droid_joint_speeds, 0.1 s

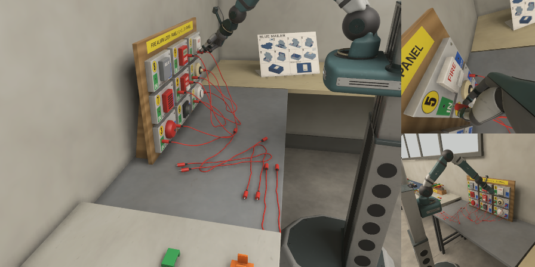R joints 16 35 104 1 99, 700 -148 1133, 73 41 -54, 8 -84 -54, 1, tips 15 36 125, 16 60 126, 6 45 63. Torso joints 796. Base. Camera 155 1236 1442, 34 -83 -45, -93 -36 -4

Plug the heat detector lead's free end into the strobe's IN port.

[0.00, 0.02, -0.02, 0.01, 0.00, 1.00, 0.000, -0.010, 0.010, -0.002, 0.012, 0.010, 0.000, 0.000, 0.000, 0.000, 0.000, 0.000, 0.00]
